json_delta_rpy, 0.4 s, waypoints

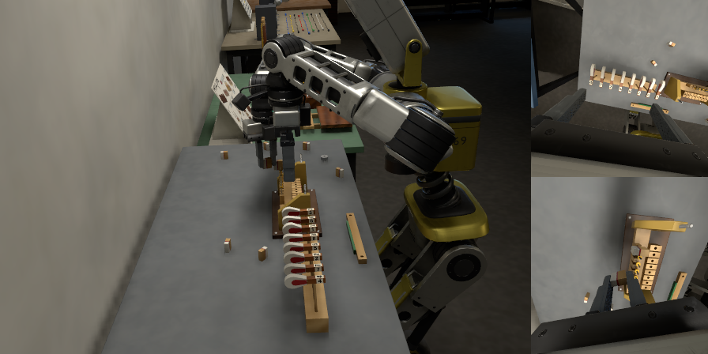R 384 -61 944, 1 1 -100, -95 -32 -1, 24. L 331 299 1103, 0 0 -100, 0 -100 0, 110. Base. Camera 341 1230 1522, 3 -90 -43, -100 -1 -6

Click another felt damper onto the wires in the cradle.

{"right": {"position": {"x": -28.5, "y": -26.8, "z": 4.4}, "rotation": {"roll": -0.3, "pitch": 0.5, "yaw": -18.8}, "grip": 0.11}, "left": {"position": {"x": 0.1, "y": 0.1, "z": 0.2}}, "base": {"forward": -0.2, "left": 0.0, "turn_left": 0.0}}
